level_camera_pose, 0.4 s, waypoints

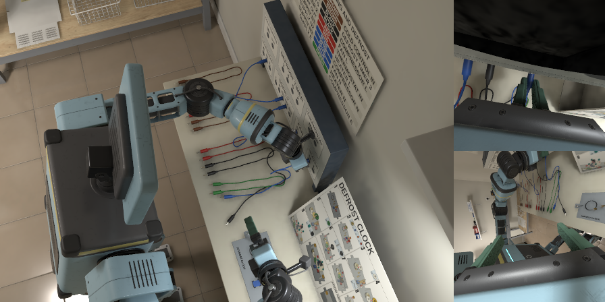R 55 1235 325, -23 55 81, 38 81 -45, 110. L 228 1500 656, 36 93 10, 29 -1 -96, 12. Base. Camera 1623, -2 91 42, 100 2 0
R514809331477555581538581455110 L557875414536593510529499404012 B500500500

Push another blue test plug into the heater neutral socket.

L560875415537592510529499404000
